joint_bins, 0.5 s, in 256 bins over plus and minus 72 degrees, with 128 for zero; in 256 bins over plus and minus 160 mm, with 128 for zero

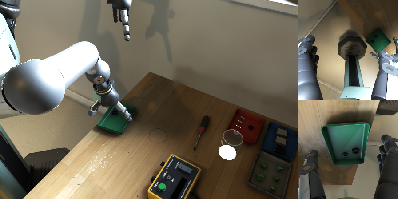R joints -52 147 57 127 -55 13 36, 448 -115 67, 9 14 -99, -82 58 0, 126, tips 0 -75 145, 23 74 147, 0 74 147, -23 74 147. L joints 147 9 -132 82 -74 59 -121, 548 114 295, 0 0 -100, 0 -100 0, 126, tips 0 76 145, 23 -74 147, 0 -74 147, -23 -74 147. Torso joints 572. Camera 451 -773 776, 15 69 -70, 98 -22 -1

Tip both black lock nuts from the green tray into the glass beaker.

120 129 124 127 132 119 126 255 128 128 128 128 128 128 128 128 128 128 128 128 128 128 128 128 128 128 128 255 128 128 128 128 128 128 128 128 128 128 128 128 129
